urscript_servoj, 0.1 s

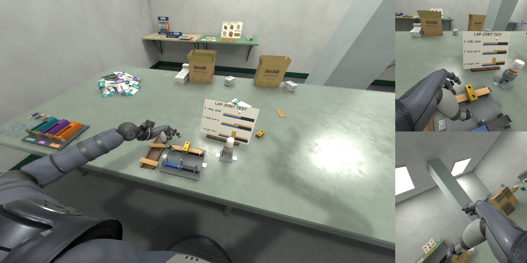R joints 96 47 -37 116 21 -90 114, 540 -278 716, 94 33 -2, 31 -88 37, 96, tips 15 -12 123, 21 106 124, 4 106 125, -13 107 122, -28 104 102. L joints 9 67 -21 114 73 -38 44, 498 254 113, 3 -64 -77, -100 -6 1, 48, tips 15 -4 124, 15 -89 126, 6 -43 71, -10 -41 62, -22 -40 56. Torso joints 696. Base. Head 17 45. Camera 128 24 610, 67 21 -71, 30 -95 0
servoj([1.6717, 0.8266, -0.6484, 2.0228, 0.3629, -1.5770, 1.9881]) # right
rq_move(0) # right
set_thumb([0.015, -0.012, 0.123]) # right
set_index([0.021, 0.106, 0.124]) # right
set_middle([0.004, 0.106, 0.125]) # right
set_ring([-0.013, 0.107, 0.122]) # right
set_little([-0.028, 0.104, 0.102]) # right
servoj([0.1611, 1.1647, -0.3742, 1.9922, 1.2738, -0.6668, 0.7601]) # left
rq_move(128) # left
set_thumb([0.015, -0.004, 0.124]) # left
set_index([0.015, -0.089, 0.126]) # left
set_middle([0.006, -0.043, 0.071]) # left
set_ring([-0.010, -0.041, 0.062]) # left
set_little([-0.022, -0.040, 0.056]) # left
set_torso([0.696])
set_base([0.000, 0.000, 0.0000])
set_head([0.3035, 0.7883])

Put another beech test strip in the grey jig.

servoj([1.6719, 0.8268, -0.6482, 2.0207, 0.3634, -1.5760, 1.9872]) # right
servoj([0.0064, 1.3765, -0.3304, 2.0114, 1.4350, -0.5142, 0.6461]) # left
set_index([0.015, -0.090, 0.126]) # left
set_middle([0.006, -0.043, 0.074]) # left
set_ring([-0.010, -0.041, 0.063]) # left
set_little([-0.022, -0.040, 0.057]) # left
set_head([0.3021, 0.7875])
